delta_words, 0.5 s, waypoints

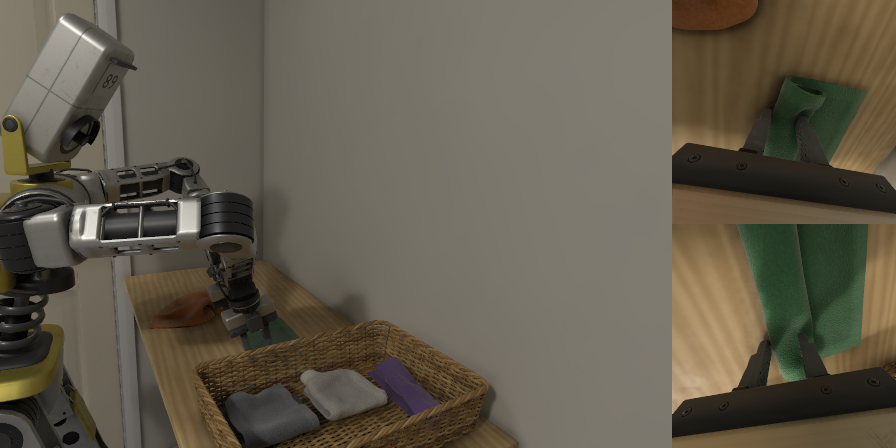R -157 511 953, 23 97 12, 85 -26 46, 36. L -232 508 1101, 22 97 12, 85 -25 46, 33. Base. Camera 532, 1 21 98, 100 -4 0

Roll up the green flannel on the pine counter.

R left 1 down 1 tipaway 0 close 21 L left 1 near 1 tipaway 0 close 19 B500500500
